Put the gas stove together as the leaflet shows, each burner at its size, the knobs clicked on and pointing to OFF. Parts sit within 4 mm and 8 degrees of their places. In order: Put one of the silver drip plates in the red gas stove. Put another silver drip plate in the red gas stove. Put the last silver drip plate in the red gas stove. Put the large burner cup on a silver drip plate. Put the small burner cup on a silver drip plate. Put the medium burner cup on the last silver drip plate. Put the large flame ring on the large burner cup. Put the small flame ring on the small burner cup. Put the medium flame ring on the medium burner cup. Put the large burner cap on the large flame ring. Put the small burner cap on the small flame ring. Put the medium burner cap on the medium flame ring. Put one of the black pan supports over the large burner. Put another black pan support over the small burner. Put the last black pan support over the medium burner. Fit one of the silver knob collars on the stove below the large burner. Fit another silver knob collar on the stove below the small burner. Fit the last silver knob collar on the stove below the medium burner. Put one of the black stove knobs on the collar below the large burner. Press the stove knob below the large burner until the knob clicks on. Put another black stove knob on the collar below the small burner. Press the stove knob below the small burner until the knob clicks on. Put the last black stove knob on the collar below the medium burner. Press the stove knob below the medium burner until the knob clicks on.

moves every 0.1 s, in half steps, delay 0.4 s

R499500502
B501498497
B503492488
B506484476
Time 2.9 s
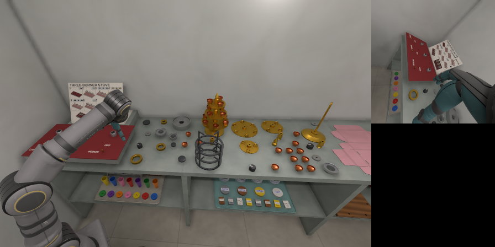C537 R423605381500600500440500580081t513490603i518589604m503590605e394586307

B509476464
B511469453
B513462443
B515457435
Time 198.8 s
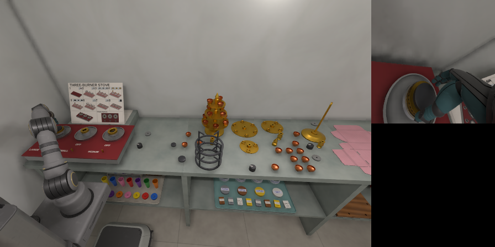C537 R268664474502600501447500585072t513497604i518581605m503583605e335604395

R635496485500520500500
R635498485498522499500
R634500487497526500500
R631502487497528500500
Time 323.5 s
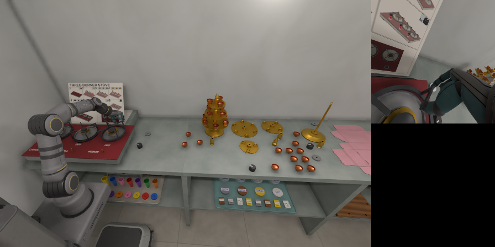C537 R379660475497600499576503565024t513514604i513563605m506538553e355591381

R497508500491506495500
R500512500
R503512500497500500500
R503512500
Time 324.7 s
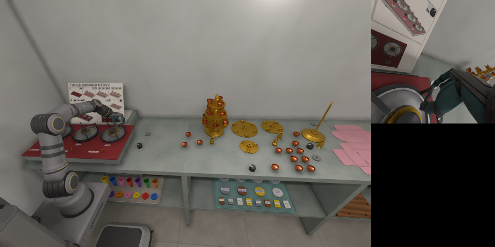C537 R378665475500600494577504563024t513514604i513563605m506538553e354593384

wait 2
R500502500500500500500t502522495i502479495
Rt500501500i500499500
Rt500499500i500501500
Rt500499500i500502500
Rt500499500i500502500
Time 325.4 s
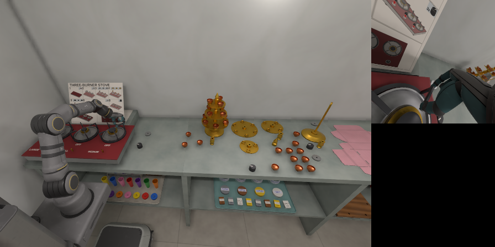C537 R379665475500600494577503563024t513514604i513563605m506538553e354593384

Rt500498500i500502500
R502498501t500491499i500508500m500499504
R502494501t500493499i500508500m500499506
R503486500t500496500i500505500m500498506
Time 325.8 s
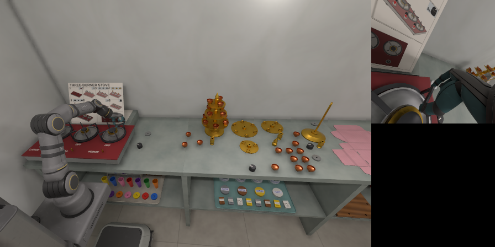C537 R378666475500600495577503563028t513511605i513566605m506538553e354593384

R503476500t499500500i500500501m500500505
R513466503500498500500t499502500i500498500m500500504
R527460508500496500500t500502500
R556466516500488500500
R581480522503480500500
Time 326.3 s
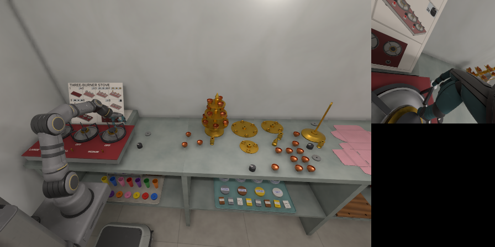C537 R379665475500600494577503563038t513504604i513574605m506536558e354593384

R599498526503474500500
R605512528504470501500
R603524527504470501500
R596536523504470501500m500500501
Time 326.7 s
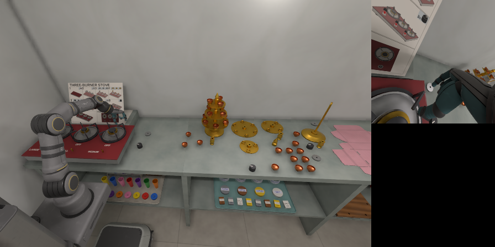C537 R383659476500600494576503565035t513506604i513572605m506536562e356593383

R583554521504470501500
R571568519504470501500
R556584516504470501500
R543592510504470501500
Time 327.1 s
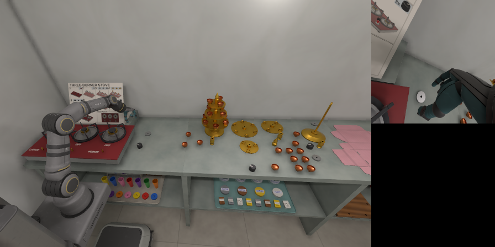C537 R403661481501600496561502579035t513506604i513572605m506536562e366596389

R528594506503474500500
R518586503502480501500
R509568502502488501500
R504548501
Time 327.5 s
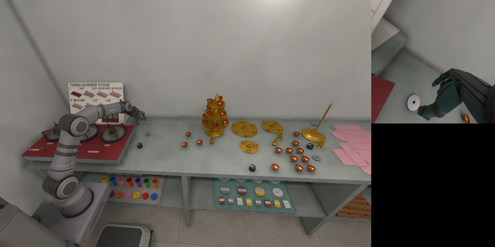C537 R415673485501600499546501589035t513507604i513572605m506536563e377603393

R500530500
R500516500
R500506500
hold
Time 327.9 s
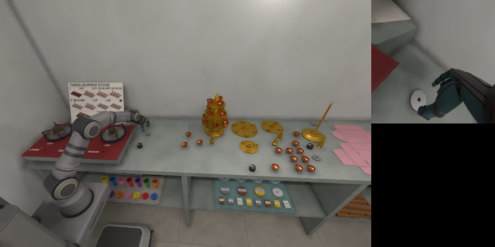C537 R418687485500600500536500593035t513507604i513572605m506536563e383608395

hold
Ri500501500
Rt500498500i500503500m499500503
Rt500493501i502509501m499504518
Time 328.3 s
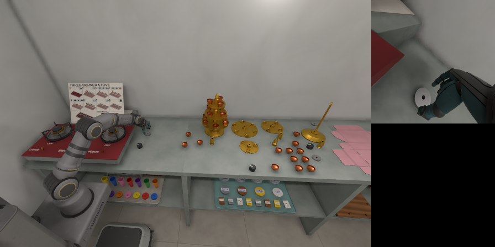C537 R418691485500600500535500594035t513507604i513572605m506536563e384609396

Rt500487500i504514500m498522536
Rt500485499i505514499m498541538
Rm499549525
Rm500534509
Rm500520501
Rm500508500
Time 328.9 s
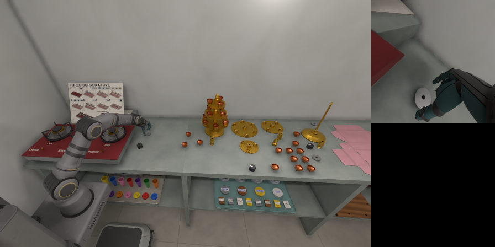C537 R418691485500600500535500594053t513498605i515583606m504544589e384609396

Rt500502501i500497501m500496500
Rt500508501i500492501m500489500
Rt500511501i500488501
Rt500508502i500494501m500501500
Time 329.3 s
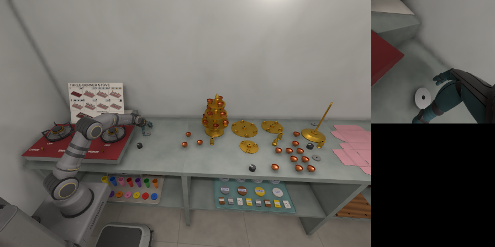C537 R418691485500600500535500594081t513490603i518588604m503587605e384609396

Rt500515503i500494501m500499500
Rt500499500i500504499m500497500
Rt500497499i500501499m500496500
Rm500497500
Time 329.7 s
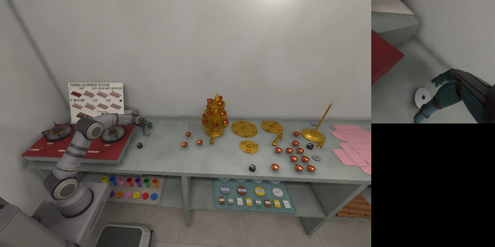C537 R418691485500600500535500594069t513497604i518578607m503579606e384609396

Rt500498499i500500499
Rt500501499i500498499
Ri500497500
Rt500503500i500498500
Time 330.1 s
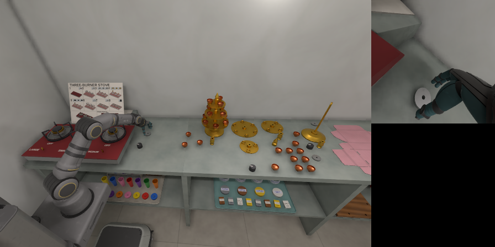C537 R418691485500600500535500594066t513499605i518579606m503577606e384609396

Rt500511500i500492500m500495499
Rt501527498i500482499m500490498
R500500500t500504500i500497500m500498500
R500506500t500493500i500507500m500504501
R500514500500498500500t499485500m500506501
R500524500
